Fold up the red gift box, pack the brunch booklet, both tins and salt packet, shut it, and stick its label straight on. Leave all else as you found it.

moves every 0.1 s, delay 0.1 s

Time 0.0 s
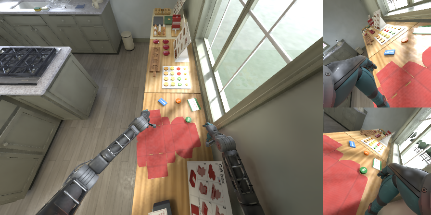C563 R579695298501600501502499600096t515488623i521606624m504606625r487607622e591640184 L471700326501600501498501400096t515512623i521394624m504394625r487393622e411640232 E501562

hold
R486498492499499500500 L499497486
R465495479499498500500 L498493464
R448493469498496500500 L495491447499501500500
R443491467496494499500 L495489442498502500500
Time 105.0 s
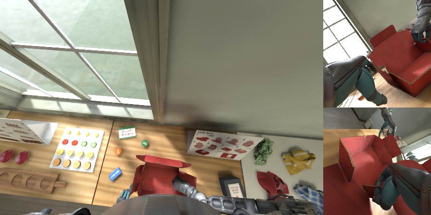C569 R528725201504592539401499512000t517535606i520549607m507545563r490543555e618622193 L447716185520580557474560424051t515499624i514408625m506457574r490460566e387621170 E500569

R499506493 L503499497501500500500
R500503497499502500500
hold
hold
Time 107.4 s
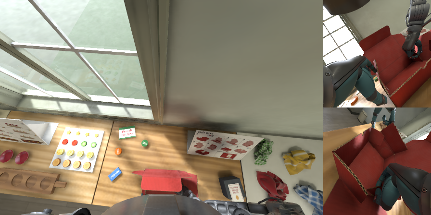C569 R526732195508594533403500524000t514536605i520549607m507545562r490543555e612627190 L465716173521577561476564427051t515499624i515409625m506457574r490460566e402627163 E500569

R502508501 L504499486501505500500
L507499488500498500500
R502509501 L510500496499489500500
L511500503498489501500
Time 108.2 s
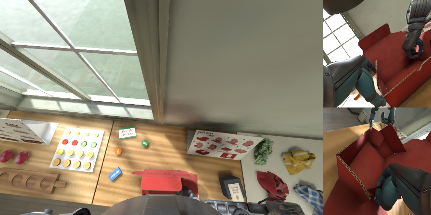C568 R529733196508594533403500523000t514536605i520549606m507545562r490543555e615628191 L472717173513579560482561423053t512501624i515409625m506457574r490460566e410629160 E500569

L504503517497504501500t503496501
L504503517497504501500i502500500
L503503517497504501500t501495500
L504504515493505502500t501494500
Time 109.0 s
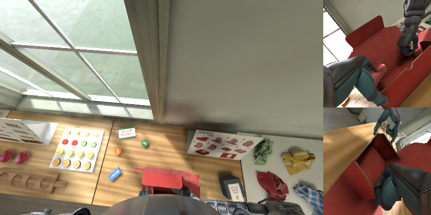C569 R526732196508594533403500524000t514535605i520550607m507545562r490543555e612627190 L472718182515590542468544416053t516500624i515407625m506457574r490460566e395625166 E500569

L503508509482502507500i501502501
L502508508482499507500
L501508507483497507500
L500509506483495507500i500502500
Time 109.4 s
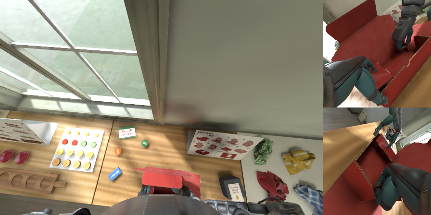C569 R526732196508594533403500524000t514535605i520550607m507545562r490543555e612627190 L473721183507598517462518409052t516499624i516407626m506457574r490460566e390621167 E500569

L498509504484494506500t500494500
L498506503489496504500t499494500i499503499
hold
Li499505500
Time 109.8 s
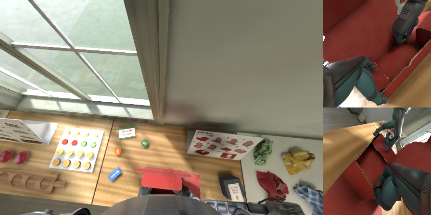C569 R526732196508594533403500524000t514535605i520550607m507545562r490543555e612627190 L473724183499600497467496406052t515498624i516406625m506457574r490460566e391621165 E500569

hold
Rt504512494i503487492 Li499506501
R501508500t501504498i501495497 L497501502
Rt500499500i500501500 Lt500496501i498506501
R501508500t500496501i500503500 Li498506501
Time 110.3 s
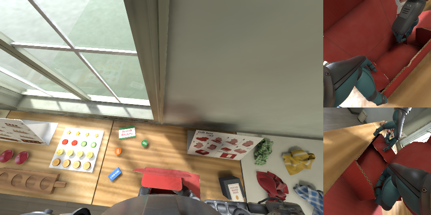C569 R526732196508594533403500524000t514536605i519550607m507545562r490543555e612627190 L473724183499600496467496406051t515498624i516407625m506457574r490460566e391621165 E500569

Rt500494502i499505501
Rt500484501i497520501m500498507r500498504
Rt500478507i496527506m500498511r500497506
Rt501469515i497527513m500497511r500497507 Lt500498500
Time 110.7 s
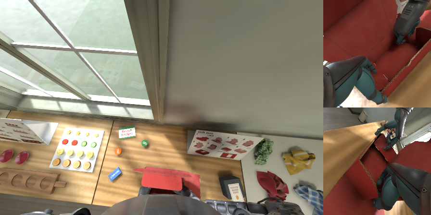C568 R529735196508594533403500523022t514519609i517569609m507543567r490541559e614628191 L476725184498600496468495405048t515497625i514410626m506457574r490460566e394622165 E500569

Rt499471515m499500507r500499507 Li500502500
Rt502490509i500506506 Li500501500
R500499500t502505502i500504503 L500500500t500499500
R500495500t502507501 L500502500i500500499
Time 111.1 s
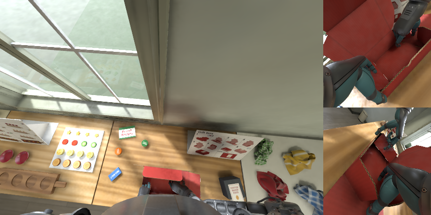C569 R527734196508594533403500524052t515498624i515586621m506543574r490540565e612627190 L473724184498600496467495406048t515496625i515410626m506457574r490460566e391621165 E500569

R499493500t502504500r500500501 L500503500t500500499
R499496500t500503499
R499494499t499502499 Lt500501500i500499500
R499482498
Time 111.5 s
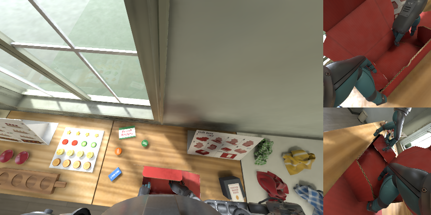C569 R526732196508594533403500524048t516503624i515588622m506543574r490540566e613627190 L473724184498600496467495406049t515497624i515410625m506457574r490460566e391621165 E500569

R500472497500502501500 Lt500501500
R501471497500506502500t500501499 Lt500501500
R501477497500511503500t501501498
R500485496500518504500t501501498 Li500499500
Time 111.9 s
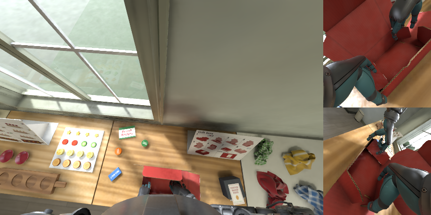C569 R526721194508594532405498530046t515504623i515588622m506543574r490540566e617622188 L473724184498600496467495406050t515498624i515409625m506457574r490460566e391621165 E500569

R500492495500524506500t499501499 Li500499501
R500495495500528507500t497500499
R501497495500530508500e487506483
R501497495499531508500
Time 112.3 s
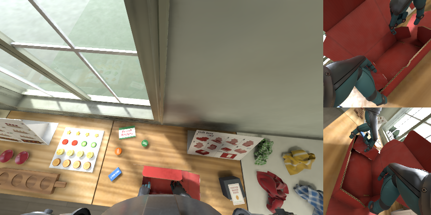C569 R527717192511595528422490562045t514506622i515588622m506543574r490540566e615622181 L473724184498600496467495406051t515498624i515408626m506457574r490460566e391621165 E500569

R501498496499531507500
R501498495500530507500
R501498495500530508500 Li499500499
R502497495500530508500
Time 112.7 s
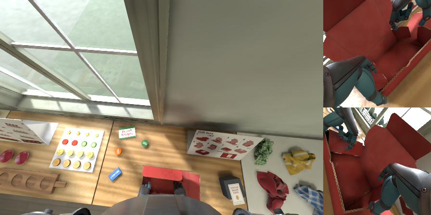C569 R527716190511597522460484590045t513505621i515588622m506543574r490540566e608624173 L473724184498600496467495406051t515498624i515408626m506457574r490460566e391621165 E500569

R501497495499530507500
R501498495499531507500
R501498496499531507500
R502497495500530507500 Li500501500
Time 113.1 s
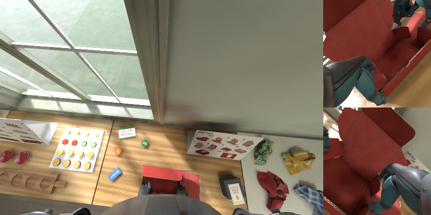C569 R528715187508598517507483598045t513505621i515588622m506543574r490540566e600625165 L473724184498600496467495406052t515498624i515407625m506457574r490460566e391621165 E500569

R502497495500526507500e485501489
R500499497500515504500
R500500501
Li500501501
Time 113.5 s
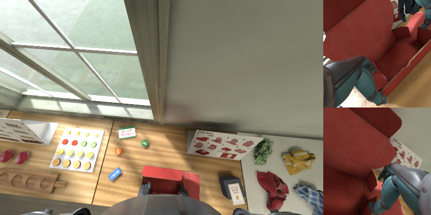C569 R529714186505599515537484591045t513505621i515588622m506543574r490540566e594625160 L473724184498600496467495406051t515498624i515408625m506457574r490460566e391621165 E500569

hold
hold
Li500501500
R498500500
hold
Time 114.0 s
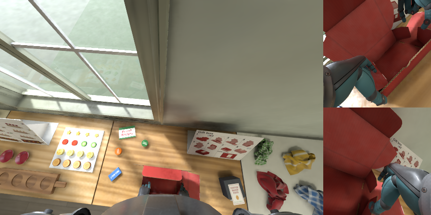C569 R529714186506599515537484592045t513505621i515588622m506543574r490540566e594625160 L473724184498600496467495406051t515498624i515408626m506457574r490460566e391621165 E500569

Li500501500
R500501500
Li500502500
hold
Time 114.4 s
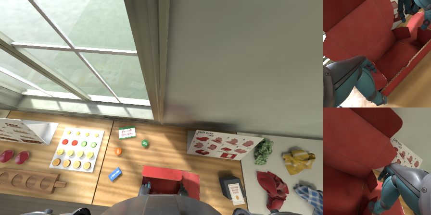C569 R528714186506599515537484592045t513505621i515588622m506543574r490540566e594625160 L473724184498600496467495406051t515498624i515408625m506457574r490460566e391621165 E500569

Rt500498500i500504499m500500502
Rt500486500i501516497m499507517r500501508
Rt500473496i503530491m498534538r498515534 Li500501500
Rt501466489i505532489m499564536r497556547
Rt500473486i505525488m499575515r496584528
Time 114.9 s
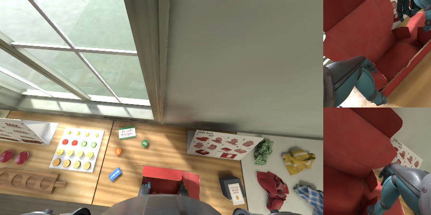C569 R528714186506599515537484592073t513491621i516605619m505552595r490541580e594625160 L473724184498600496467495406051t515498624i515408625m506457574r490460566e391621165 E500569

Rt501485489m499550498r500568504
Rt501495494m500523494
Rt501499498m500509495r501514493
hold
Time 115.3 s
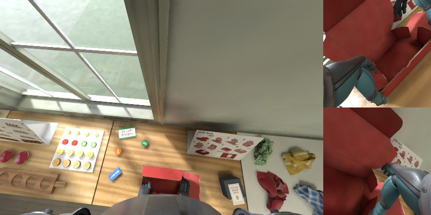C569 R528714186506599515537484592096t514464607i521630607m504625611r487623609e594625160 L473724184498600496467495406051t515498624i515408625m506457574r490460566e391621165 E500569

R496506500500499500500
R492515500500497500500r500501499
R492518501
R497515500 Li499501500
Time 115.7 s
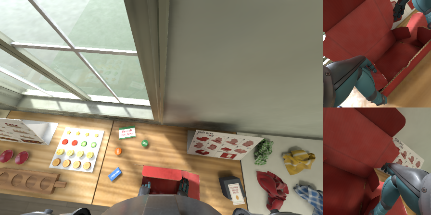C569 R526717186505599515535484592096t515464607i521630607m504630608r487631605e592627160 L473724184498600496467495406051t515498624i515408625m506457574r490460566e391621165 E500569

R500513499
R500513500
R500510502500500500500
Rt501500500
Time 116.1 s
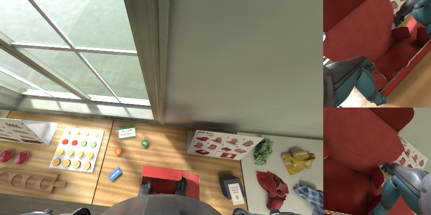C568 R528724186505599514534485593096t514464606i521630607m504630608r487631605e591630163 L476726184498600496468495405051t515498624i515408625m506457574r490460566e394622165 E500569

Rt502500500
hold
Ri500497503m500498502r500497502
R502504503i500487510m500488510r500488510
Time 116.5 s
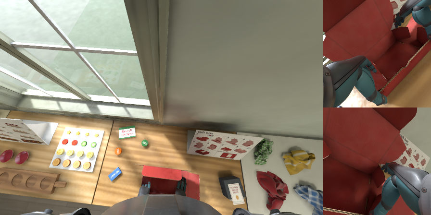C568 R528725186504599512533487593096t514463606i521630607m504630608r487631605e592630163 L476726184498600496468495405051t515498624i515408625m506457574r490460566e394622165 E500569

Ri500487510r500488510 Li500501501
Ri500486509m500488509r500488509
Ri500488508m500487509r500487508
Ri500489506m500486508r500487507
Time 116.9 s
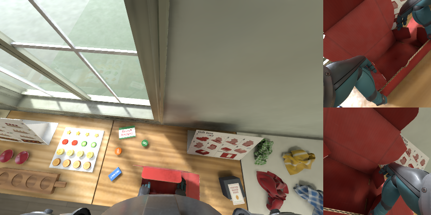C568 R528724186504599513534486593096t514463606i521614619m504621617r487616616e592630163 L476726184498600496468495405051t515498624i515408626m506457574r490460566e394622165 E500569

Ri500489505m501485507r500488504
Ri500494502m501485504r500495501 Li501501499
Rm501493503r500497500
Rt501502502i500497501m501501500r500496500
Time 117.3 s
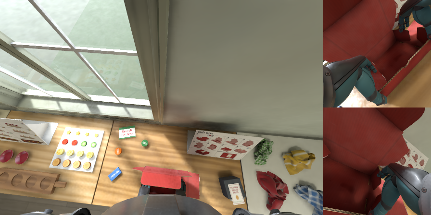C568 R528724186504599513534486593096t514463605i521603625m503605625r487604621e592630163 L476726184498600496468495405051t515498624i516408625m506457574r490460566e394622165 E500569

Rt501507506i500494502m501501500r500499500
Rt501508507i500494502m500499500
Rt501507505i500494500r500497500
R502504502i500497500
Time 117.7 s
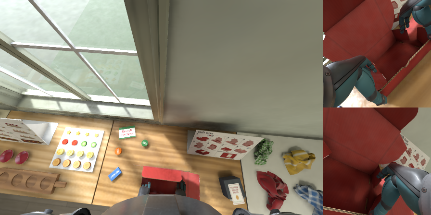C568 R528725186504599512534487593096t514465608i521597627m504606625r487602621e592630163 L476726184498600496468495405051t515498624i516408625m506457574r490460566e394622165 E500569

Li499501501
hold
R502505503
R502506503
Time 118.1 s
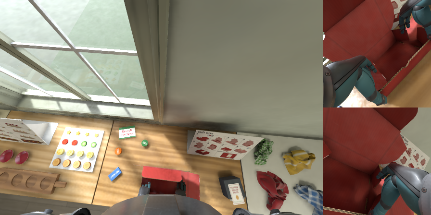C568 R528724186504599512534487593096t513464606i521595626m504606625r488598621e592629163 L476726184498600496468495405051t515498624i515408626m506457574r490460566e394622165 E500569

Ri500502500r500504500
R502507503t502508505i500501500
Rt502509506i500499500m500499500
R502508504t502509507i500498501 Li499500499
Rt502510507i500498501m501498500
Rt501505503i500499500m501500500r500496500
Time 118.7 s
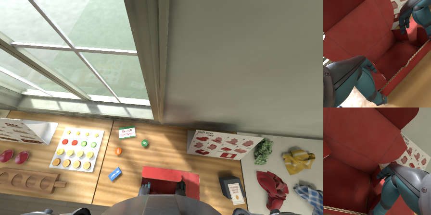C568 R528725186503599511534488593096t514468611i521596627m503605625r487602621e592629163 L476726184498600496468495405051t515498624i515408625m506457574r490460566e394622165 E500569

R502506504t501503502i500497499m500497501r500493500
Rt502503502i500497499r500493500 L500500500
R500501500t501504503
Li500501501
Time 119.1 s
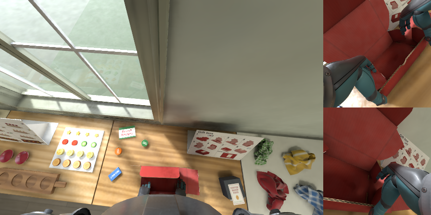C568 R529727187505599514533485593096t514473614i521591626m504602626r488595621e591630163 L476725184498600496468495405052t515498624i514407625m506457574r490460566e394622165 E500569

hold
hold
Li501502500
hold
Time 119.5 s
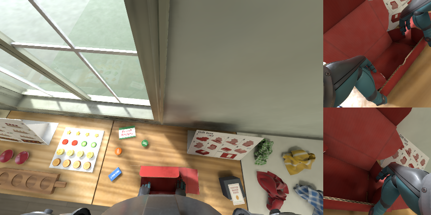C569 R526726186505599515534484593096t514474615i521591626m504602626r488594621e588629162 L473724184498600496468495406051t515498624i514408626m506457574r490460566e391621165 E500569

hold
R500498500t500498498i500509497m500506497r500508498
R500496499t501493495i500523492m500515492r500520493
R500492498t501491492i500532485m500524485r500532486
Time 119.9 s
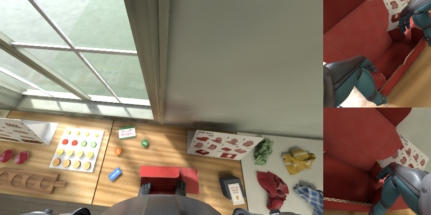C569 R526725186505599515534484593096t515473614i521596625m504606624r488599620e588629162 L473724184498600496468495406051t515498624i515408625m506457574r490460566e391621165 E500569

R500488497i500528484m500518489r500524488
R500484497t500496496m500512492
R500483499m500506495r500506495
R499489504498497501500i500502498r500504497
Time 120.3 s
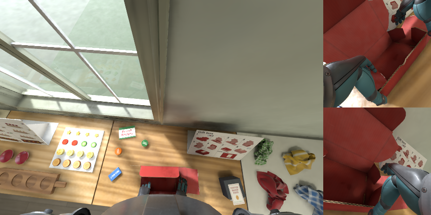C569 R526719185505599515534485593096t515464607i521628608m504628610r487627607e590627160 L473724184498600496468495406051t515498624i515408625m506457574r490460566e391621165 E500569

R498497510496494501500
R498501514495492501500 Li499500500
R497502513495492502500
R499501509496495501500
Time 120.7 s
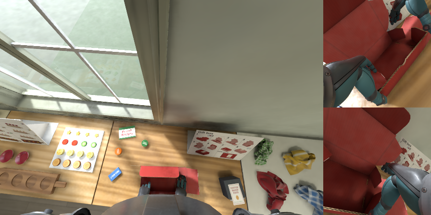C569 R525718189502600509526491596096t515464607i521629607m504630608r487631605e595626162 L473724184498600496467495406051t515498624i515408625m506457574r490460566e391621165 E500569

hold
hold
hold
hold
hold
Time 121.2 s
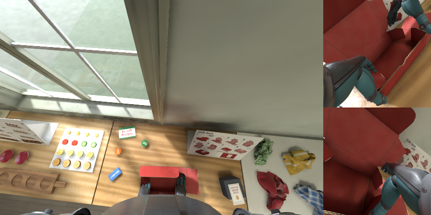C569 R525718191502600506523493597096t515464607i521629607m504630608r487631605e597626164 L473724184498600496467495406051t515498624i515408625m506457574r490460566e391621165 E500569

R500505501500501501500
R500510503499501501500
R500511503499501500500 Li501500500
R500509500499501500500
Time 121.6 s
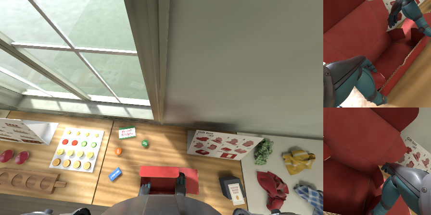C569 R525721191501600506524494597096t515464607i521629607m504630608r487631605e596627164 L473724184498600496467495406051t515498624i515408625m506457574r490460566e391621165 E500569

R500507498
R500506497
R499506497
R499506497e498504503 Li499500500
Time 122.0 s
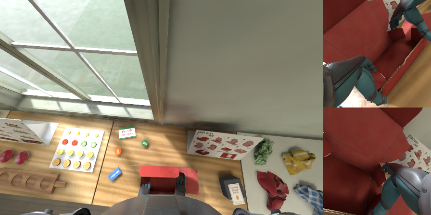C569 R525724190501600505525495597096t515464606i521629607m504630608r487631605e594628164 L473724184498600496468495406051t515498624i516408625m506457574r490460566e391621165 E500569

R500504498
Rm501499501
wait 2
R500504498497499500500i500499502
R500507497494499501500i500498502m501499502
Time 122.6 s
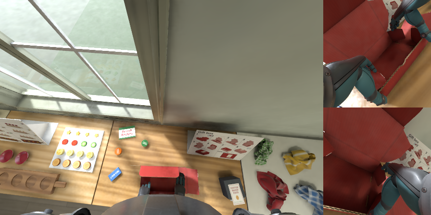C569 R524724190501600505525495597096t515464606i521631606m504631607r487631605e594629165 L473724184498600496467495406051t515498624i515408625m506457574r490460566e391621165 E500569

R501508497493500502500m501498502
R501509498493500502500t500500499i500493505
R501508499493500501500i500490508m502495503
Ri500487510m503494503
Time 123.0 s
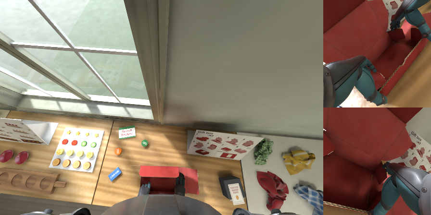C568 R527726189499600501524499597096t515464606i521638600m502634607r487631605e597629167 L476725184498600496468495405051t515498624i515408625m506457574r490460566e394622165 E500569

Rt500500501i500485511m503493503
Ri500483512
Ri500482513m503493503 Li500501501
Ri499481513m503494503
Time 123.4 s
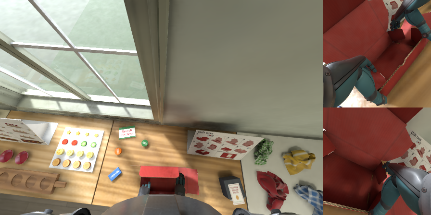C568 R527726190499600501524499597096t515463606i522637601m503632607r487631605e597629167 L476725184498600496468495405051t515498624i515408625m506457574r490460566e394622165 E500569

Ri499480514
Rt500502502i499480514r500497502 Li500501500
Rt500509508i499479516m501500500r500488510
Rt500512509i499482514r500488510 Li500501499
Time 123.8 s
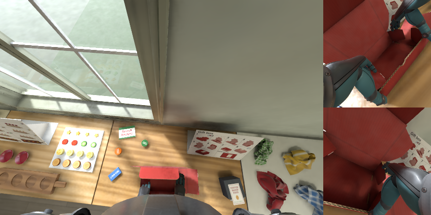C568 R527726190499600502524498597096t515464607i522635603m504629609r487630605e597629166 L476725184498600496468495405051t515498624i515408626m506457574r490460566e394622165 E500569

R501508500t500511508i500481514m501501499r500488509
Rt501510506i500476517r500494504
R502508502t501507505i500484509m502497501r500503498
R502508503t501499498i500485509
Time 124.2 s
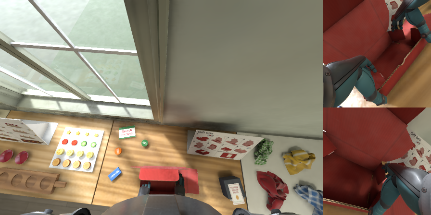C568 R527725189499600501524499597096t515473615i521635606m502631608r487616617e597629166 L476725184498600496468495405051t515498624i515408625m506457574r490460566e394622165 E500569

R502508503t500500499i500483510m502495504r500502499
R502507502t500501500
Rt500504502i500483511m502495503
Rt500504502i500483511
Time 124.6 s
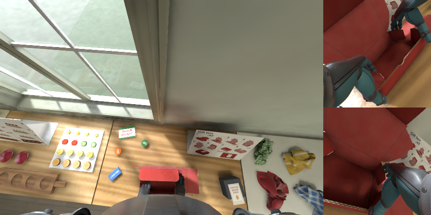C568 R527725190499600501524499597096t515474614i521633607m502628611r487619615e598629166 L476725184498600496468495405051t515498624i515408625m506457574r490460566e394622165 E500569

Rt500504502
Rt500505503i500482511m502496502
Rt500505503
Rt500505503i500481511m502496502
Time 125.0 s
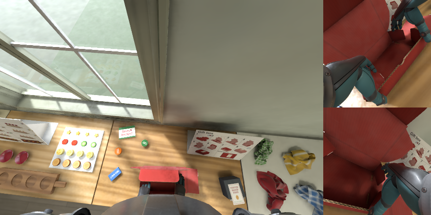C568 R527725189499600501524499597096t515476616i521632607m502627611r487619615e598629166 L476725184498600496468495405051t515498624i515408625m506457574r490460566e394622165 E500569

Rt500505503m502496502
Rt500506503i500481511m502495502 Li499500501
Rt500507502i500480511r500499500
Rt500508502i500479511 Li500500501
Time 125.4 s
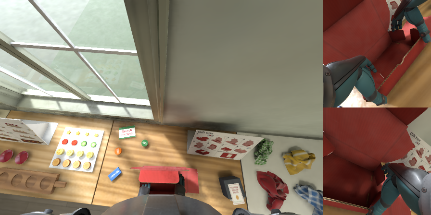C568 R527725189499600502524499597096t516480619i521631608m502626612r487619615e598629166 L476725184498600496468495405051t515498624i515408625m506457574r490460566e394622165 E500569

Rt500508503m502495502
Rt500508503i500478512m502494502r500499501
Rt499508503 Li500500499
Rt499508502i500478511m502495502
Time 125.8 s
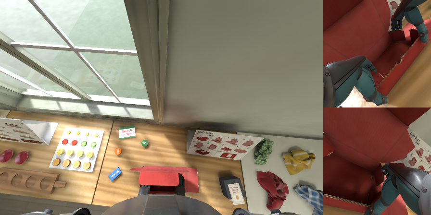C568 R527725189499600502524498597096t516487621i520628610m502623614r488618615e598629166 L476725184498600496468495405051t515498624i515408626m506457574r490460566e394622165 E500569

Rt499508502i500478511m502495502r500499501
Rt500509502i500477511m502495502r500498501
Rt500510502i500476511m502495502
Rt500511502i500475511m501494502r500498501
